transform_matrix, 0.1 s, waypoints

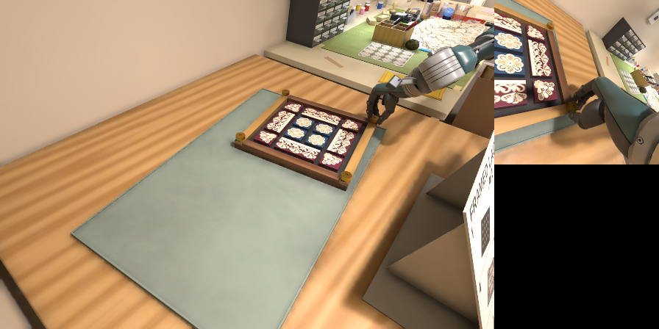R 465 -230 48, 3 -4 -100, 81 -59 5, 11, tips 14 33 124, 22 64 126, 5 54 122, -10 43 56, -22 42 51. Base. Camera 365 607 522, 40 -63 -66, -83 -56 3
matrix: 0.590 0.807 0.030 0.465 0.807 -0.589 -0.038 -0.230 -0.013 0.047 -0.999 0.048; gripper: 0.011; thumb: 0.014 0.033 0.124; index: 0.022 0.064 0.126; middle: 0.005 0.054 0.122; ring: -0.010 0.043 0.056; little: -0.022 0.042 0.051
base: 0.000 0.000 0.000

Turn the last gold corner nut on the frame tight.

matrix: 0.482 0.876 0.037 0.467 0.876 -0.481 -0.020 -0.226 0.001 0.042 -0.999 0.048; gripper: 0.009; thumb: 0.016 0.033 0.124; index: 0.030 0.062 0.125; ring: -0.010 0.043 0.055; little: -0.021 0.041 0.052
